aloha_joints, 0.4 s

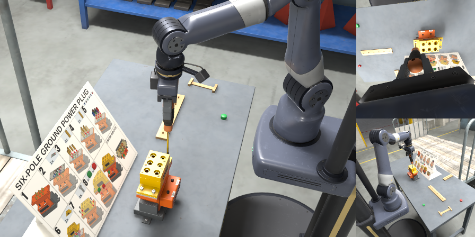R joints -37 23 76 0 80 -155, 412 270 1132, 0 0 -100, -21 98 0, 31. Torso joints 541. Base. Camera 187 1100 1893, 17 -72 -68, -96 -27 4
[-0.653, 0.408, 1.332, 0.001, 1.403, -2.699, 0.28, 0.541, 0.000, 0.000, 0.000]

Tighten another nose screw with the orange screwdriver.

[-0.650, 0.415, 1.353, 0.001, 1.376, -2.702, 0.19, 0.541, 0.000, 0.000, 0.000]
